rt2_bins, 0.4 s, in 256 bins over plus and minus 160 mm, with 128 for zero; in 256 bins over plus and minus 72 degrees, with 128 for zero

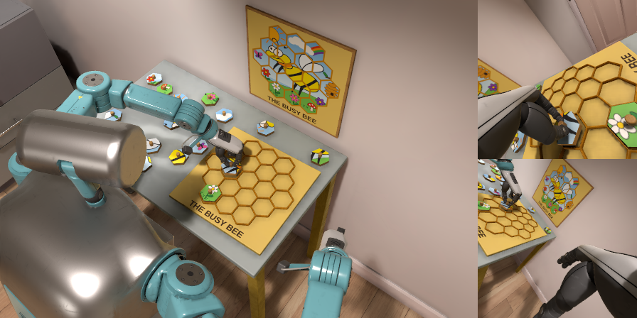R 379 -404 192, 0 0 -100, 97 26 0, 96, tips 15 -12 123, 21 106 124, 4 106 125. L 538 10 58, 0 0 -100, -54 84 0, 1, tips 15 -34 124, 16 -56 126, 6 -45 62. Base. Camera -13 -525 1104, 44 40 -80, 62 -78 -5

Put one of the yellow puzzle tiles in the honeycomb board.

0 128 128 128 128 128 128 0 128 128 128 128 128 128 128 128 128 128 128 117 128 128 128 255 128 128 128 128 128 128 128 128 128 128 128 128
